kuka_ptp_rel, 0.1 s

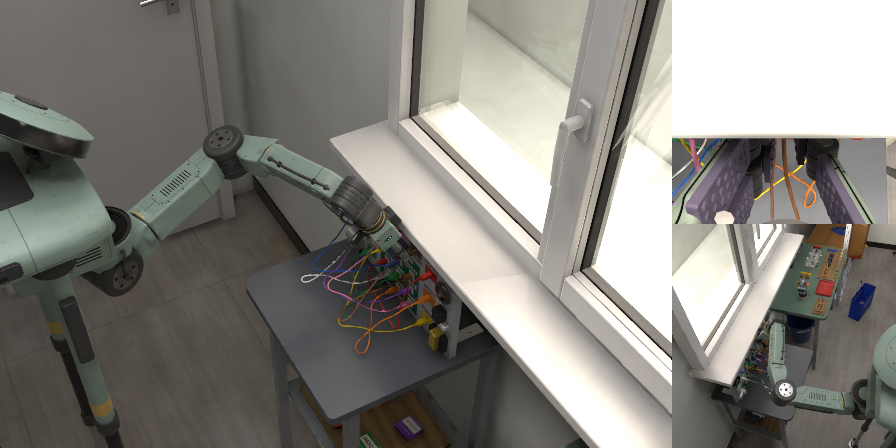R joints -18 106 81 94 -78 -88 -72, 796 -277 986, 51 -4 -86, -8 -100 0, 11. Torso joints 612. Base. Camera -64 -1390 2361, 39 63 -68, 84 -54 -1

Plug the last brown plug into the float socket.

PTP_REL {A1 -0.59, A2 0.22, A3 0.09, A4 1.78, A5 1.72, A6 0.64, A7 -1.40}
GRIP(0.1)
SET_base({forward -0.3, left 0.1, turn_left 0.00})
